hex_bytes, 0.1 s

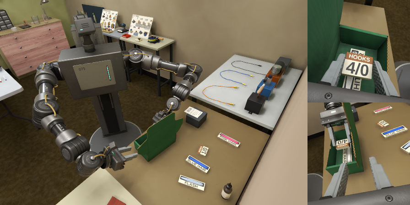R -139 692 508, 68 47 57, 64 0 -77, 40. L -42 775 674, -57 67 -48, -64 0 77, 50. Base. Camera 867, -3 62 78, 100 5 0

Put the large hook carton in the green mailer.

800800800800800800A3B7AD7FF84C80080080096C800800800
